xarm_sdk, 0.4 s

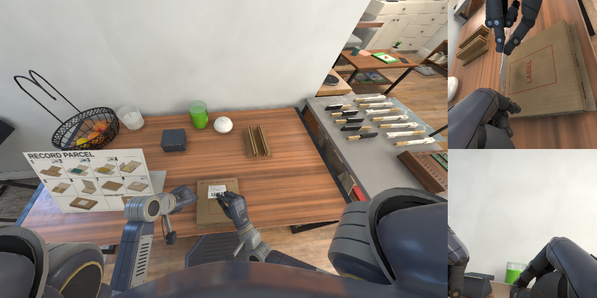R 285 -5 121, 70 59 -40, 57 -14 81, 0, tips 17 38 124, 17 49 125, 7 44 65, -10 42 58, -22 42 52. L 278 134 75, 9 21 -97, -49 86 14, 68, tips 15 11 123, 15 -100 126, 6 -44 74, -10 -40 67, -21 -39 60. Base. Camera 102 -7 711, 57 -5 -82, -9 -100 0
right.set_servo_cartesian([284.9, -5.0, 121.3, 116.1, -25.7, 118.2])
right.set_gripper_position(0)
right.move_thumb(16.6, 38.0, 124.2)
right.move_index(17.5, 49.0, 124.8)
right.move_middle(6.6, 44.2, 65.1)
right.move_ring(-10.3, 42.3, 57.9)
right.move_little(-21.9, 41.5, 52.1)
left.set_servo_cartesian([277.6, 133.6, 75.4, 171.9, 10.0, -151.8])
left.set_gripper_position(602)
left.move_thumb(14.9, 11.1, 123.2)
left.move_index(15.1, -99.8, 125.5)
left.move_middle(6.0, -43.9, 74.2)
left.move_ring(-9.6, -39.9, 66.7)
left.move_little(-21.2, -38.7, 59.9)
base.move(0.0, 0.0, 0.0)

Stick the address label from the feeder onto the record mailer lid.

right.set_servo_cartesian([284.9, -5.7, 106.1, 117.0, -25.2, 118.2])
right.move_thumb(16.7, 46.8, 121.9)
right.move_index(18.0, 47.1, 123.8)
right.move_middle(6.6, 44.1, 65.2)
right.move_ring(-10.4, 42.3, 58.1)
right.move_little(-21.6, 41.5, 52.1)
left.set_servo_cartesian([277.6, 133.5, 75.4, 171.9, 10.0, -151.8])
left.set_gripper_position(601)
left.move_index(15.1, -103.6, 124.3)
left.move_middle(6.0, -43.9, 74.1)
left.move_ring(-9.6, -39.9, 66.5)
left.move_little(-20.9, -38.8, 60.3)
base.move(-0.2, 0.2, 0.0)
